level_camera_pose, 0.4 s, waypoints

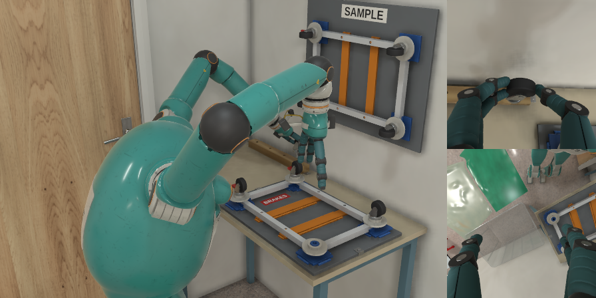R 199 499 1088, 0 100 0, -11 0 99, 126, tips 0 -75 146, 12 74 147, -12 74 147. L 286 755 1923, 63 67 39, 53 0 -85, 39, tips 0 29 144, 12 -26 146, -12 -29 146. Base. Camera 1691, -1 38 93, 100 3 0
R550625522500600500489500599126t500500500i500500500m500500500 L572689731563567539553500415039t500500500i500500500m500500500 B500500500

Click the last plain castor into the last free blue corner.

L553682727563572530543500410024t500461481i500530489m500533487
